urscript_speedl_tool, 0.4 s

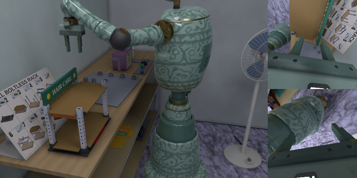R 390 967 1828, -24 87 -43, 43 49 76, 110. L -295 332 1177, -1 100 0, -97 -1 23, 50. Base. Camera 1566, -1 42 91, 100 2 0

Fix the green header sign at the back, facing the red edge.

speedl(in_tool([0.000, 0.000, 0.000, 0.00, 0.00, 0.00]), a=5) # right
rq_move(0) # right
speedl(in_tool([-0.008, -0.004, -0.011, 0.00, 0.00, 0.00]), a=5) # left
rq_move(138) # left
set_base([0.000, 0.000, 0.000])
